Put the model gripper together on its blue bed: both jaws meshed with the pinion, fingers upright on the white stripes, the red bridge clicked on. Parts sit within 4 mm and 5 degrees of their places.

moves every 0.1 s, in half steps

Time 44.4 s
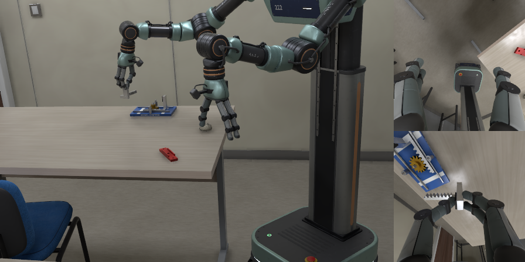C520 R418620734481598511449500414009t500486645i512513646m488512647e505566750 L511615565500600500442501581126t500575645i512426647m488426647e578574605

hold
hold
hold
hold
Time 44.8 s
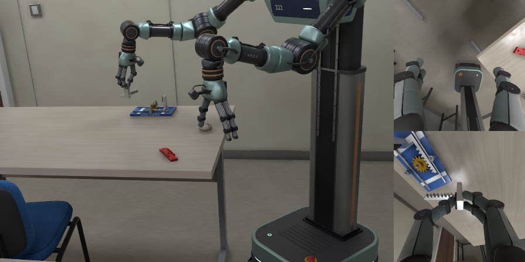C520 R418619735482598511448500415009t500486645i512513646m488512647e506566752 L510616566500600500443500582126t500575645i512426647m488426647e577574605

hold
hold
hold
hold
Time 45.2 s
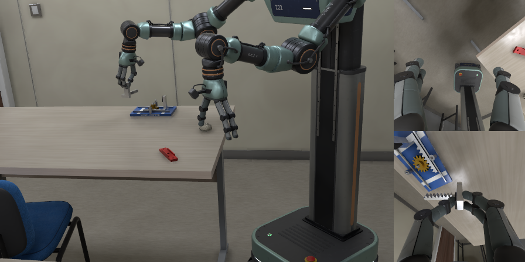C520 R419619736482598511448500415009t500486645i512513646m488512647e506566752 L510616567500600500443500582126t500575645i512426647m488426647e577574606

hold
hold
R508500510500514500500
R513506520500530500500
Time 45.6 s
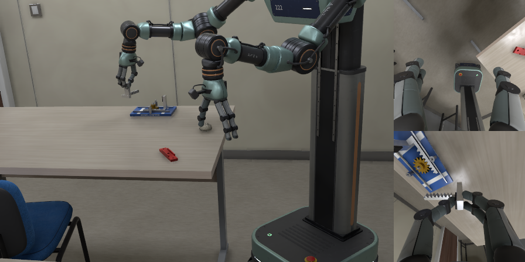C520 R419620737483598513442500419009t500486645i512513646m488512647e506566752 L510616566500600500443500582126t500575645i512426647m488426647e577574606

R517512531500548500500
R521514539500560500500
R523516543500566500500
R524518545500570500500
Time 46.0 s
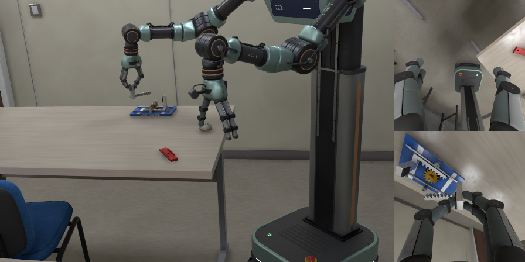C520 R423624746490598518412500453009t500486645i512513646m488512647e507566754 L510616566500600500443500582126t500575645i512426647m488426647e577574606

R524518545500570502500
R524518545500568502500
R521516539500560500500
R517510531500550500500
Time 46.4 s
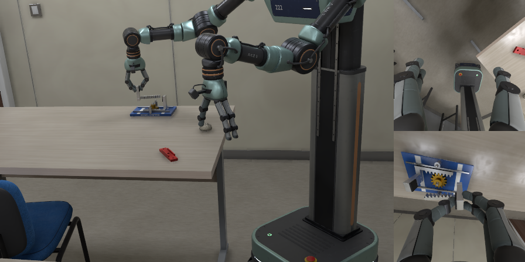C520 R428629755499598521400500498009t500486645i512513646m488512647e507565756 L510616567500600500443500582126t500575645i512426647m488426647e577574606

R513506522500536500500
R511504516500524500500
R506500508500512500500
hold
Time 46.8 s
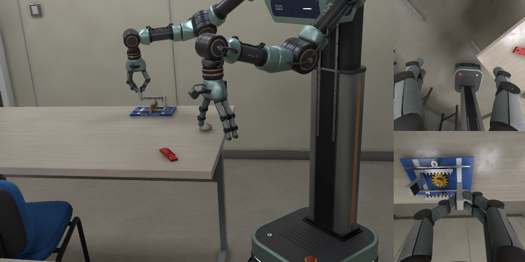C520 R429630758503598521401500514009t500486645i512513646m488512647e506564756 L510616566500600500443500582126t500575645i512426647m488426647e577574606

hold
hold
R504504500
R506512500
R506522500
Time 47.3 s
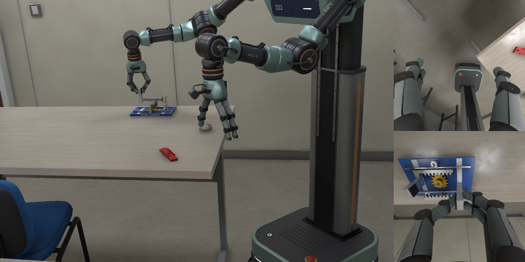C520 R429632758503598521401500514009t500486645i512513646m488512647e506565755 L510616566500600500443500582126t500575645i512426647m488426647e577574606

R504524500502500502500
R502522498
R502514500
R504508500
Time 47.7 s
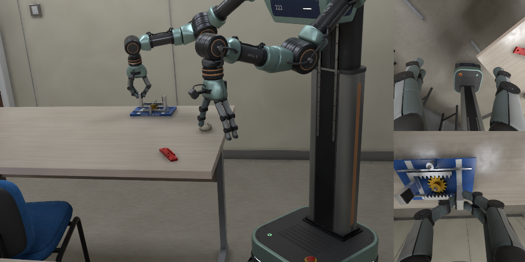C520 R429637758502598522401499514009t500486645i512513646m488512647e506566753 L510616566500600500443500582126t500575645i512426647m488426647e577574606

R504504498
R504500496
R502498496
R502500496i500485493m500485494
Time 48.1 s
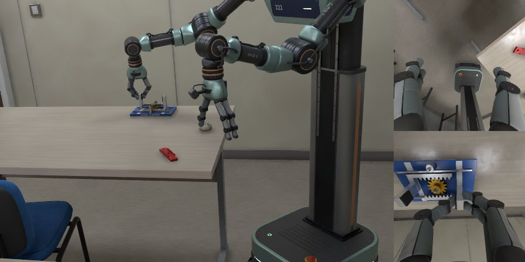C520 R429638758502598521401499514009t500486645i512513646m488512647e506566752 L510616566500600500443500582126t500575645i512426647m488426647e577574606

R502504498
R502506500
R504508500
hold
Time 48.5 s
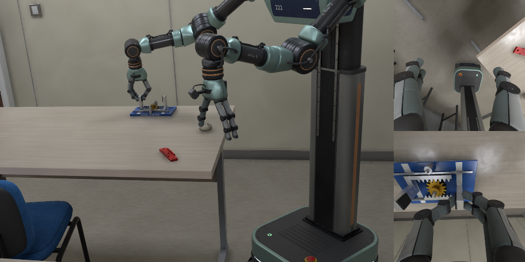C520 R429641757502598521401499514009t500486645i512513646m488512647e506567751 L510616566500600500443500582126t500575645i512426647m488426647e577574606

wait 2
Rt500510496i500493497m500492497
Rt500499500i500499500m500499500
Rt500498500i500501500m500501500
Rt500497500i500503500m500503500
R504498500t500497500i500504500m500504500
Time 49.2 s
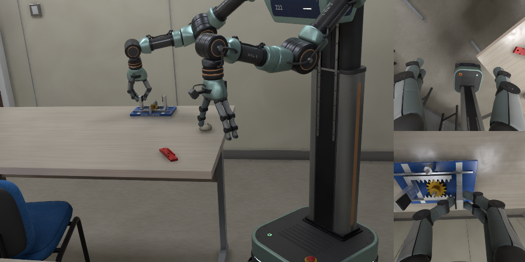C520 R429641757502598522401499514013t500483646i512515647m488514647e506567751 L510616566500600500443500582126t500575645i512426647m488426647e577574606

Rt500493500i500508500m500509500
Rt500490500i500510500m500511500
hold
hold
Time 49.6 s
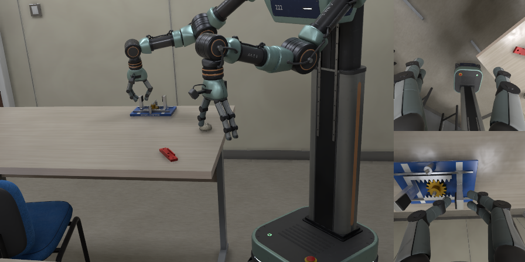C520 R429641757502598522401499514032t500474646i512523647m488524647e506567751 L510616566500600500443500582126t500575645i512426647m488426647e577574606

R502496500
Ri500501500
hold
R504486498
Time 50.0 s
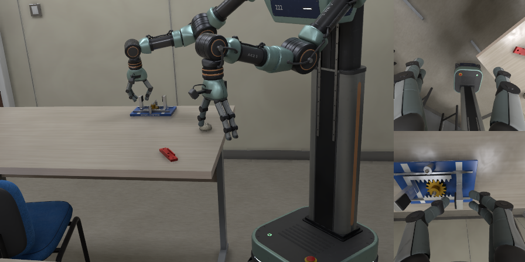C520 R429641757502598521401499514036t500473646i512526647m488526647e506567751 L510616566500600500443500582126t500575645i512426647m488426647e577574606

R504466496
R509452480498498500500
R518450449494492500500
R527468423492488500500
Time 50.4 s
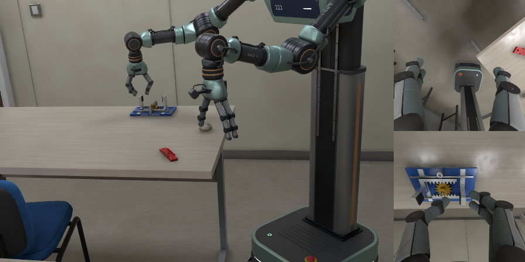C520 R431632750501598519401499510036t500473646i512526647m488526647e508567755 L510616567500600500443500582126t500575645i512426647m488426647e577574606

R533488409490488502500
R533504403490488500500
R533510399490488500500
R531510399488488500500
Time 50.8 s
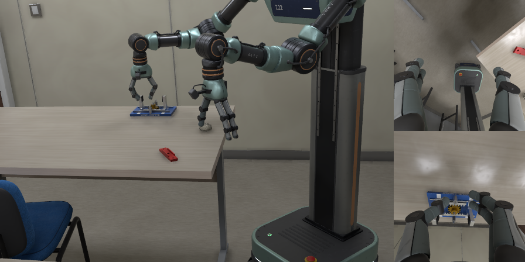C520 R437633728498599512400498501036t500473646i512526647m488526647e512573751 L510616566500600500443500582126t500575645i512426647m488426647e577574606

R533510401488486500500
R533510401490486500500
R533510401490486500500
R533510399490488500500
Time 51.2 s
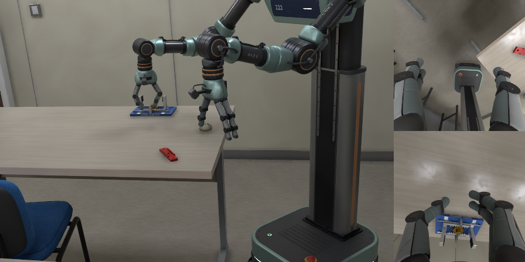C520 R444636707497600504400498491036t500473646i512526647m488526647e516580742 L510616566500600500443500582126t500575645i512426647m488426647e577574606

R533510399490488500500
R533510399490486498500
R531510401490486498500
R531510403490488500500
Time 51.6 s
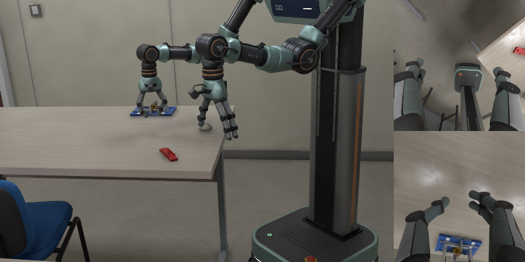C520 R450639685498600497402498481036t500473646i512526647m488526647e520585728 L510616566500600500443500582126t500575645i512426647m488426647e577574606

R531508403490488500500
R533510401490486498500
R533510403490486498500
R531510403490488498500
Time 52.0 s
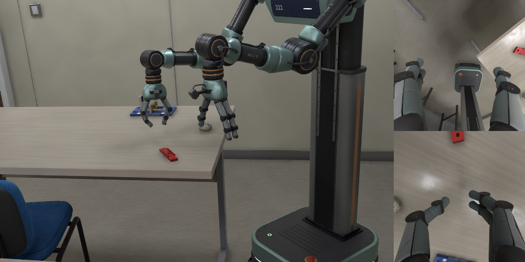C520 R456641663500599489404497472036t500473646i512526647m488526647e524587713 L510616566500600500443500582126t500575645i512426647m488426647e577574606

R533512399490488498500
R531510401490488498500
R529510407490488498500
R527508411490488498500
